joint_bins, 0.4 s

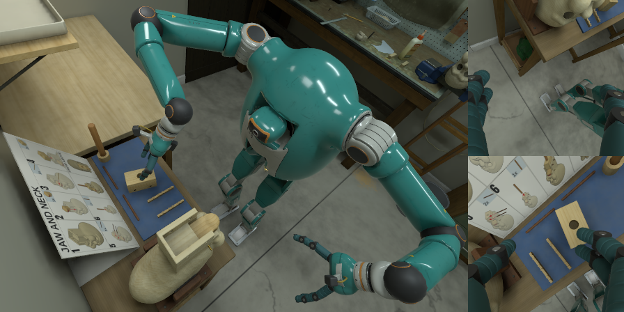R joints 93 58 -85 120 -119 80 36, 484 -155 930, 44 -10 -89, -58 -79 -20, 72, tips 0 -46 146, 12 44 146, -12 44 147. L joints -12 68 32 123 -76 81 -99, 317 361 966, 26 -53 -80, -54 -77 33, 126, tips 0 75 145, 12 -74 147, -12 -74 147. Torso joints 474. Base. Camera 639 260 1620, -49 -34 -80, -75 63 20

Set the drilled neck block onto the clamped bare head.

122 139 107 122 113 108 70 146 128 128 128 128 128 128 128 128 128 128 128 127 128 128 128 128 255 128 128 128 128 128 128 128 128 128 128 128 128 128
